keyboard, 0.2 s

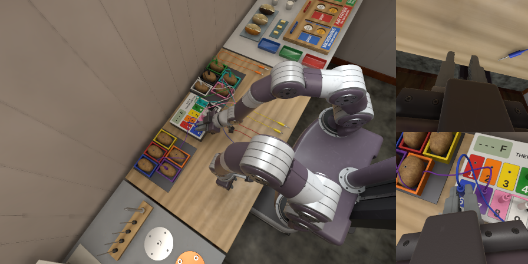R -104 914 406, -74 66 9, 10 -3 99, 11. L 35 900 140, 18 98 -10, 47 0 88, 26. Base. Camera 1017, -11 92 38, 99 12 0

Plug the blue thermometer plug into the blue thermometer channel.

R> a3 f12 w2 j2 x11
